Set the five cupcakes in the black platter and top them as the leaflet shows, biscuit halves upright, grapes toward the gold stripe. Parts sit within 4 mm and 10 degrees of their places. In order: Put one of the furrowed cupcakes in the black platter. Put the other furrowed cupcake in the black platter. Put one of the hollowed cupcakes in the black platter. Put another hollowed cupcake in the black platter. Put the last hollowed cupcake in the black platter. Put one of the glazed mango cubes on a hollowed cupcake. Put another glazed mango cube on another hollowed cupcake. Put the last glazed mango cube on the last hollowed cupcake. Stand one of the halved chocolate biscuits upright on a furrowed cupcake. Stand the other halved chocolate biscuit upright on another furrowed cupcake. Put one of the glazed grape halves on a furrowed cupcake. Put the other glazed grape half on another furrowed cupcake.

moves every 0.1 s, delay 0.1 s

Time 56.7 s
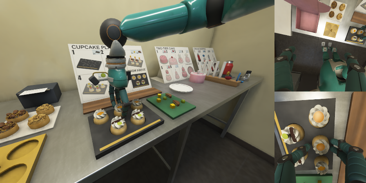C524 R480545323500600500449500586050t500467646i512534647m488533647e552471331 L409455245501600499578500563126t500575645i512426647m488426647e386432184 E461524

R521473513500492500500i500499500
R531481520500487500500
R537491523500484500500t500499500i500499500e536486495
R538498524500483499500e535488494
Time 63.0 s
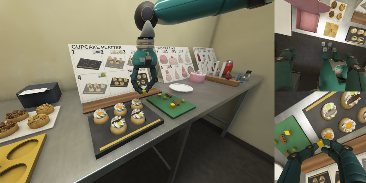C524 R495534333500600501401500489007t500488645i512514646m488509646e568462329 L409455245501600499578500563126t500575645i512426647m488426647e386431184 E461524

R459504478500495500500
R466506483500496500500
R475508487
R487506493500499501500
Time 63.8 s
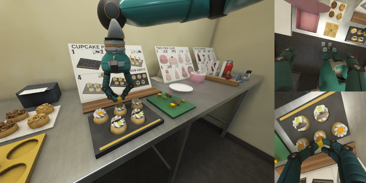C524 R479537325499600501402500483007t500488645i512514646m488509646e553467331 L409455245501600499578500563126t500575645i512426647m488426647e386431184 E461524

hold
hold
Rt500504499i500494498m500499500
R500501500
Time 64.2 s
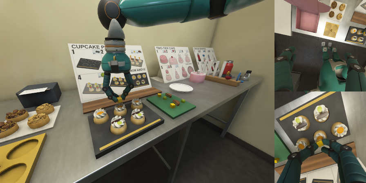C524 R479537325499600501402499483008t500487646i512513647m488509646e553467331 L409455245501600499578500563126t500575645i512426647m488426647e386431184 E461524

R500506500500500499500
R500511500499500499500
R500511500
R500509500
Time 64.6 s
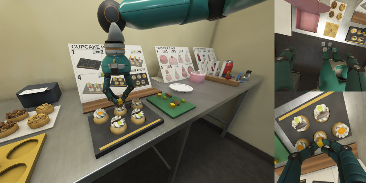C524 R479540325500600500401500483007t500487646i512513647m488509645e552469331 L409455245501600499578500563126t500575645i512426647m488426647e386431184 E461524

hold
hold
hold
Rt500502499i500497499
Rt500499500i500499500
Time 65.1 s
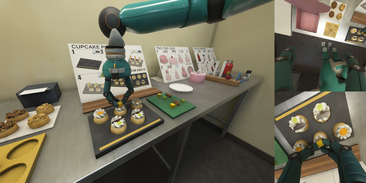C524 R479542325500600500402500483007t500487646i512513647m488509645e552469331 L409455245501600499578500563126t500575645i512426647m488426647e386431184 E461524

Rt500498500i500502500m500502500
Rt500497500i500503500m500503500
Rt500497500i500504500m500505500
Rt500494500i500506500m500508501
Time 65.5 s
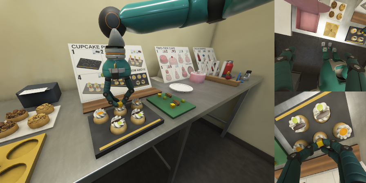C524 R479542325500600500402500483012t500484646i512516647m488511645e552469331 L409455245501600499578500563126t500575645i512426647m488426647e386431184 E461524

Ri500504500m500508501
hold
Ri500501499
Ri500500499m500502500
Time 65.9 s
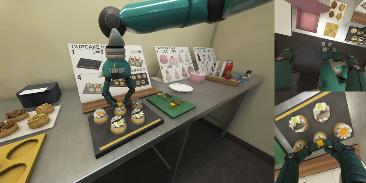C524 R479542325500600500402500483024t500479646i512520647m488519646e552469331 L409455245501600499578500563126t500575645i512426647m488426647e386431184 E461524

hold
R500499500
hold
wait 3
R507491501500496500500t500497499i500504500m500504500
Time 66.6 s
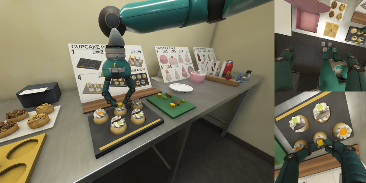C524 R479542325500600500402500483024t500479646i512520646m488520646e552469331 L409455245501600499578500563126t500575645i512426647m488426647e386431184 E461524

R517484503500490500500
R532484505500480500500t500497500i500503500m500503500
R544491507500472500500e543484494
R550496508500467500500e548484490
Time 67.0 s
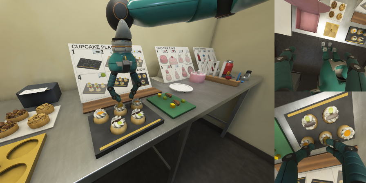C524 R489536326500600500408500462031t500476645i512523646m488523646e565464330 L409455245501600499578500563126t500575645i512426647m488426647e386431184 E461524

R551499508500465500500
R551502508500464500500
R550505508500464500500
R549508508500465500500
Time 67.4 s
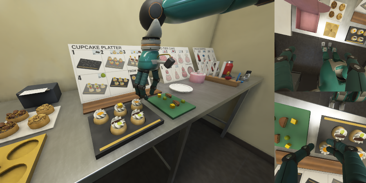C524 R511537329500600500439500421031t500475646i512524646m488524647e586458323 L409455245501600499578500563126t500575645i512426647m488426647e386432184 E461524

R547511508500467500500
R538514506500474500500
R527514504500482500500
R514509502500490499500
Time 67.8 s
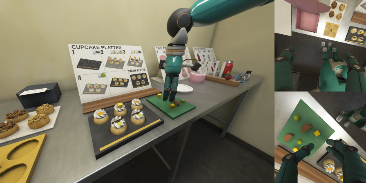C524 R530542332499600500477500403031t500475646i512524646m488524647e597455315 L409455245501600499578500563126t500575645i512426647m488426647e386432184 E461524

R505503501
hold
hold
hold
R500505501
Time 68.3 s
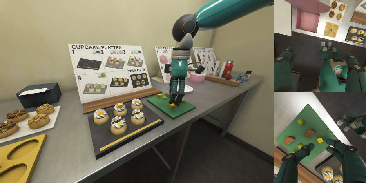C524 R532543332500600500483500401031t500475646i512524646m488524647e598455315 L409455245501600499578500563126t500575645i512426647m488426647e386432184 E461524

R500510501
R500513500
R500513500500500501500
R500511501
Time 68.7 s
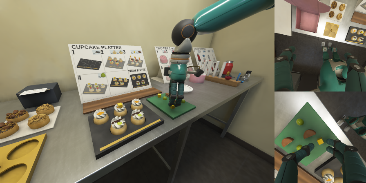C524 R532548332500600500483500401031t500475646i512524646m488524647e597457316 L409455245501600499578500563126t500575645i512426647m488426647e386432184 E461524

R500507500
R500504500
hold
hold
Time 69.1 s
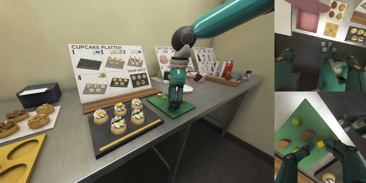C524 R532550333500600500483500401031t500475646i512524646m488524647e596458316 L409455245501600499578500563126t500575645i512426647m488426647e386432184 E461524

hold
Rt500505500i500495500m500495500
hold
Rt500505500m500495500
Rt500505500i500495500m500495500
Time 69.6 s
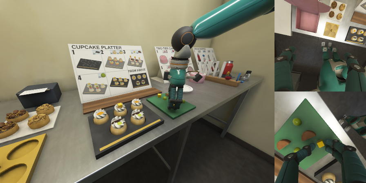C524 R532550333500600500483500401022t500480646i512519646m488519647e597458316 L409455245501600499578500563126t500575645i512426647m488426647e386432184 E461524

Rt500505500i500495500m500495500
Rt500505500i500495500m500495500
Rt500505500i500495500m500495500
Rt500504500i500495500m500495500
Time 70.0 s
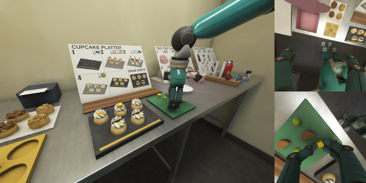C524 R532550333500600500483500401012t500485646i512514647m488514647e597458316 L409455245501600499578500563126t500575645i512426647m488426647e386432184 E461524

Rt500502499i500499499m500499499
Rt500504498i500497498m500499499
hold
Rt500505499i500495499m500498500
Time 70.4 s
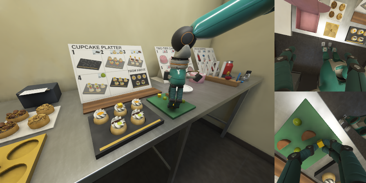C524 R532550333500600500483500401009t500487645i512514646m488511646e597458316 L409455245501600499578500563126t500575645i512426647m488426647e386432184 E461524

Rt500504499
Ri500494499
Ri500494498
R498494499500499500500
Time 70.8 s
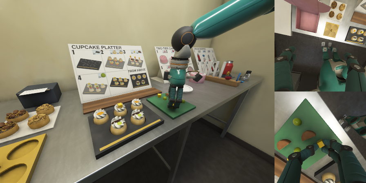C524 R532550333500600500483500401007t500488645i512514647m488510646e597458316 L409455245501600499578500563126t500575645i512426647m488426647e386432184 E461524

R494483498
R484476496500498500500
R470475492500495500500
R460478488500494499500e472503517
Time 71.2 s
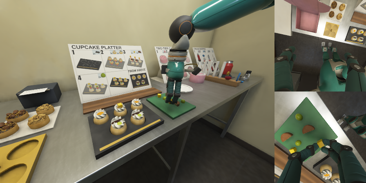C524 R525542331499600500487500401007t500488645i512514647m488510646e594457318 L409455245501600499578500563126t500575645i512426647m488426647e386432184 E461524

R455483487500494499500
R453487487500493500500
R452491486500492500500
R451493486500493500500
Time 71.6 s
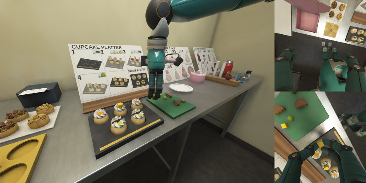C524 R502535324500600500499500400007t500488645i512514647m488510646e577460326 L409455245501600499578500563126t500575645i512426647m488426647e386431184 E461524

R451496486500493500500
R451498486500493501500
R451500486500493501500e450507506
R452502486500493500500e449506502
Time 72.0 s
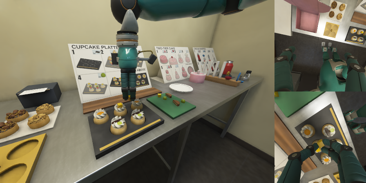C524 R484534319500600500508500400007t500488645i512514647m488510646e556465331 L409455245501600499578500563126t500575645i512426647m488426647e386431184 E461524

R453504487500493500500e450508499
R459506488500495501500
R467508490500496501500
R478505494
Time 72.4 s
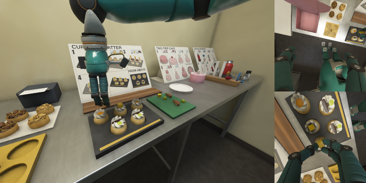C524 R464537314500600500517500401007t500488645i512514647m488510646e538468330 L409455245501600499578500563126t500575645i512426647m488426647e386432184 E461524

R491503498501499500500
hold
hold
hold
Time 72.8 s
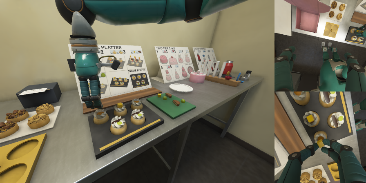C524 R463537314500600501517501401007t500488645i512514647m488510646e535469330 L409455245501600499578500563126t500575645i512426647m488426647e386431184 E461524

hold
R501506500
R501511500499500500500
R501512500
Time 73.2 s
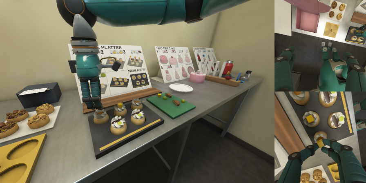C524 R463540314500600500517500401007t500488645i512514647m488510646e535470330 L409455245501600499578500563126t500575645i512426647m488426647e386432184 E461524

R500509500
R500505500
hold
hold
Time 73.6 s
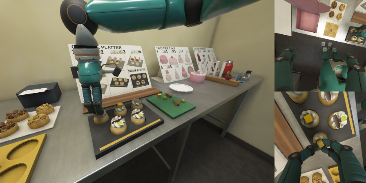C524 R463542314500600500517500401007t500488645i512514647m488510646e535472330 L409455245501600499578500563126t500575645i512426647m488426647e386432184 E461524

Rt500502499i500495498
Rt500501500i500498500
Rt500499500i500501500m500501500
Rt500498500i500502500m500503500
Rt500497500i500504500m500504500
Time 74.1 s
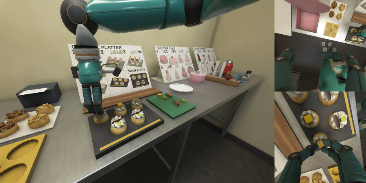C524 R463542314500600500517500401010t500486646i512516647m488510646e535472330 L409455245501600499578500563126t500575645i512426647m488426647e386432184 E461524

Rt500496500i500504500m500505500
Rt500494500i500505500m500507501
Ri500502500m500506501
hold
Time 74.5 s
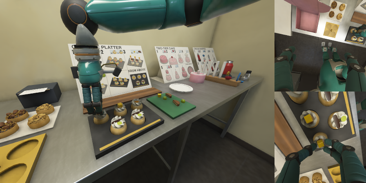C524 R464542314500600500517500401021t500480646i512520647m488517646e535472330 L409455245501600499578500563126t500575645i512426647m488426647e386432184 E461524

Ri500500499m500503500
hold
hold
R500499500
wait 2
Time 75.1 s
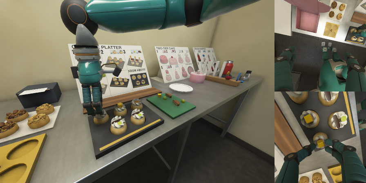C524 R464542314500600500517500401024t500479646i512520646m488520646e535472330 L409455245501600499578500563126t500575645i512426647m488426647e386431184 E461524

hold
R500493500
R499486501
R497487507
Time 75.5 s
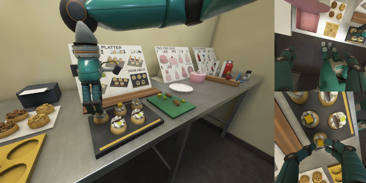C524 R463539314500600500517500401024t500479646i512520646m488520646e535470330 L409455245501600499578500563126t500575645i512426647m488426647e386431184 E461524

R494493512
R494500512
R495505509
hold
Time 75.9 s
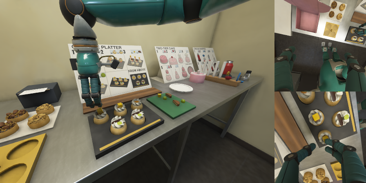C524 R461538319500600499517499401024t500479646i512520646m488520646e534470329 L409455245501600499578500563126t500575645i512426647m488426647e386431184 E461524

hold
R500500500
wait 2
R500501500
R500502500
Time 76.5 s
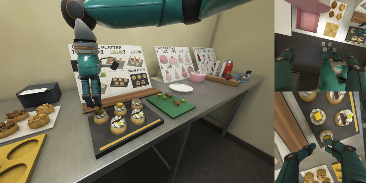C524 R461539319500600500517500401024t500479646i512520646m488520646e534470329 L409455245501600499578500563126t500575645i512426647m488426647e386431184 E461524

R500503500
R500503500
R500503500
hold
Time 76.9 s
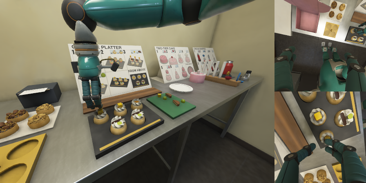C524 R461540319500600500517500401024t500479646i512520646m488520646e534471329 L409455245501600499578500563126t500575645i512426647m488426647e386431184 E461524

R500502500
R500502500
hold
hold
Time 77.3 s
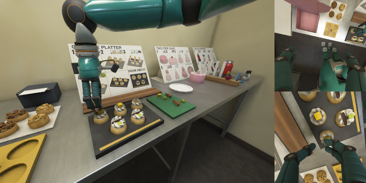C524 R461541319500600500517500401023t500479646i512520646m488520646e534471329 L409455245501600499578500563126t500575645i512426647m488426647e386431184 E461524

Ri500501501
hold
R500499499
R501493497
R503486494
R505488489e504490501
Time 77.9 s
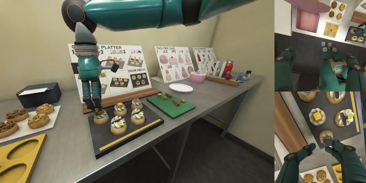C524 R461539318500600500517500401024t500479646i512520647m488520646e535470330 L409455245501600499578500563126t500575645i512426647m488426647e386431184 E461524

R507494486
R505499491
R502500497
hold
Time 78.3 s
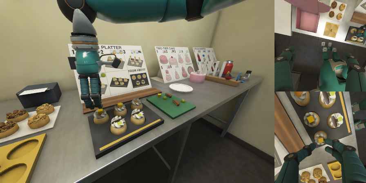C524 R464536314500600500517500401024t500479646i512520647m488520646e536468330 L409455245501600499578500563126t500575645i512426647m488426647e386431184 E461524

hold
hold
R506492504500505500500t500496500i500503500m500503500
R514486510500512500500
R526487519500522500500m500503500
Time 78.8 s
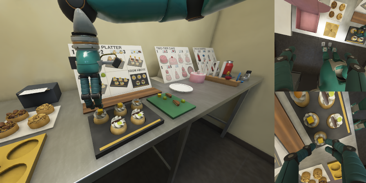C524 R465534315500600500512500401027t500478646i512522647m488521646e539466330 L409455245501600499578500563126t500575645i512426647m488426647e386431184 E461524

R535493526500530500500
R538497529500534500500
R537500528500535500500
R536501526500536499500e536492497
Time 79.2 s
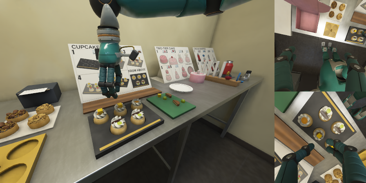C524 R480531326499600500467500405031t500476646i512523647m488523647e556464331 L409455245501600499578500563126t500575645i512426647m488426647e386431184 E461524

R535502525500536499500e533491496
R534503525500536500500
R534506525499536500500
R534504526500536500500
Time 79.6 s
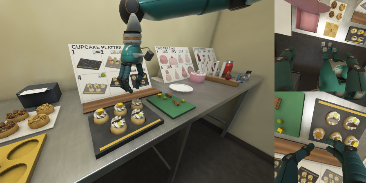C524 R497532338500600500419500441031t500475646i512523647m488523647e570461329 L409455245501600499578500563126t500575645i512426647m488426647e386431184 E461524

R534506525500536499500
R535508525500536499500
R535510526500535500500
R536512527500535500500
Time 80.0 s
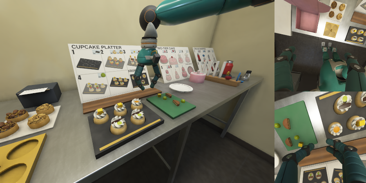C524 R511535347500600500401500485031t500475646i512523647m488523647e581460325 L409455245501600500578500563126t500575645i512426647m488426647e386431184 E461524

R535514526500533500500e518498492
R529516521500527500500e511499495
R522515516500520500500e506499497
R511509509500511500500e503501499
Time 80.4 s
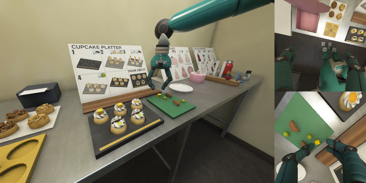C524 R526543358500600499405500532031t500475646i512523647m488523647e586460322 L409455245501600499578500563126t500575645i512426647m488426647e386432184 E461524

R504502503501503500500
hold
hold
R499500500
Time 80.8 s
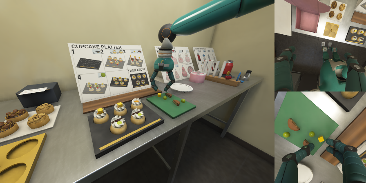C524 R527543359500600500406500535031t500475646i512523647m488523647e587460322 L409454245501600500578500563126t500575645i512426647m488426647e386431184 E461524

hold
hold
hold
R499505499500502500500
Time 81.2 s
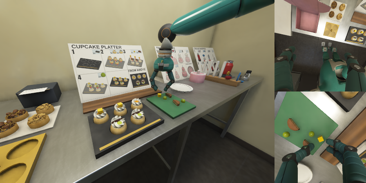C524 R527543359500600500406500535031t500475646i512523647m488523647e587460322 L409455245501600499578500563126t500575645i512426647m488426647e386431184 E461524

R498510499500503500500
R498513499
R499513499500501500500
R499511500
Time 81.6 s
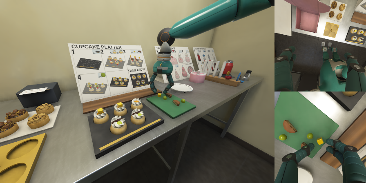C524 R526548358500600500407500537031t500475646i512523647m488523647e586462323 L409455245501600499578500563126t500575645i512426647m488426647e386431184 E461524

R500507500
R501504500
hold
R500500500
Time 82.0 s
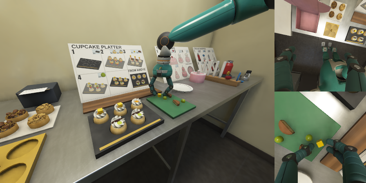C524 R526550358500600500407500538031t500475646i512523647m488523647e585463323 L409455245501600499578500563126t500575645i512426647m488426647e386431184 E461524

hold
Rt500505500i500495500m500496500
Rt500506500i500494500m500495500
Rt500506500i500494500m500495500
Rt500506500i500494500m500495500
Rt500506500i500494500m500495500
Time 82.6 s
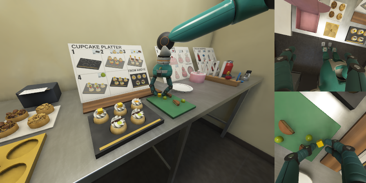C524 R526550358500600500407500538020t500482646i512518647m488519647e585463323 L409455245501600499578500563126t500575645i512426647m488426647e386431184 E461524

Rt500506500i500494500m500495500
Ri500495500m500495500
Rt500500499i500499499m500495500
Rt500504498i500496498m500499499
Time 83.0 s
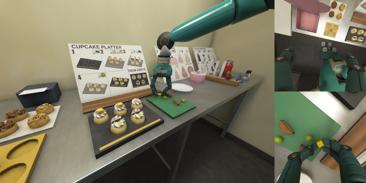C524 R526550358500600500407500538010t500486646i512514648m488513647e585463323 L409455245501600499578500563126t500575645i512426647m488426647e386431184 E461524

Rt500506498i500495498m500499499
Rt500506498
hold
Rt500504499i500494498
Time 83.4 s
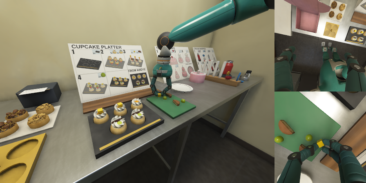C524 R526550358500600500407500538008t500488645i512514647m488511646e585463323 L409455245501600499578500563126t500575645i512426647m488426647e386431184 E461524

hold
hold
hold
hold
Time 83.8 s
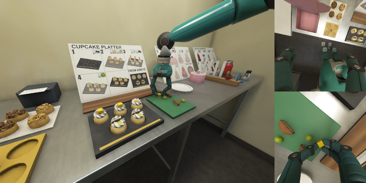C524 R526550358500600500407500538008t500488646i512514647m488511646e585463323 L409455245501600499578500563126t500575645i512426647m488426647e386431184 E461524

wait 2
R497488498500491500500
R494476495500481500500
R489473491500472500500
R485477488500465500500
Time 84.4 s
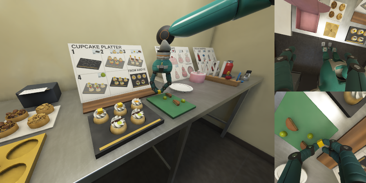C524 R523542356500600500401500514008t500488646i512514647m488511646e586460323 L409454245501600499578500563126t500575645i512426647m488426647e386431184 E461524

R482482485500462499500
R481486484500462500500
R481490484500462500500e489497504
R481493484500462500500
